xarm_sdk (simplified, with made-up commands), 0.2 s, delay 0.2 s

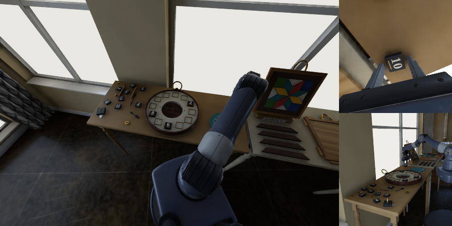R 441 -529 20, 0 0 -100, 68 74 0, 54. Base. Camera 10 130 734, 56 -18 -81, -30 -95 0
arm.set_servo_cartesian([440.8, -528.7, 20.1, -179.8, 0.0, 137.5])
arm.set_gripper_position(415)
base.move(0.0, 0.0, 0.0)

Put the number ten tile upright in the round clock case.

arm.set_servo_cartesian([440.7, -528.9, 17.2, -179.8, 0.1, 137.5])
arm.set_gripper_position(106)
